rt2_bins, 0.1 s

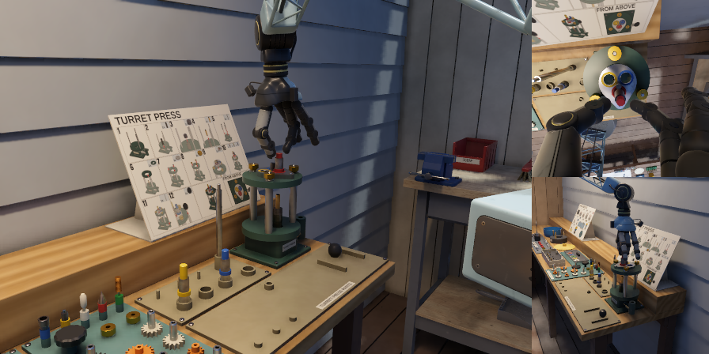R 894 17 284, 2 -9 -100, 27 -96 9, 31, tips 0 -28 175, 30 106 170, 0 27 178, -30 106 171. Camera -99 604 488, 85 -47 -24, -48 -88 2

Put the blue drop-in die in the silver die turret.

0 120 141 132 128 128 128 197 128 128 128 128 132 125 128 128 128 128 133 124
